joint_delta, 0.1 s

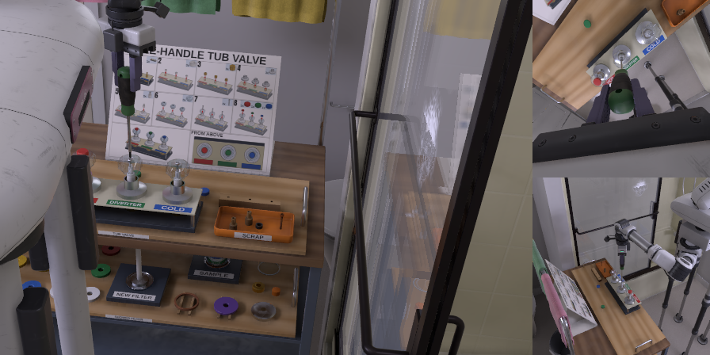R joints -33 114 68 111 59 100 -48, 588 -197 1165, 0 1 -100, -60 -80 0, 31. Torso joints 669. Base. Camera -644 -339 1700, 85 -10 -52, -8 -99 7

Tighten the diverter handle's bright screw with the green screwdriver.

R494508506501493490212491 T501 B500500500
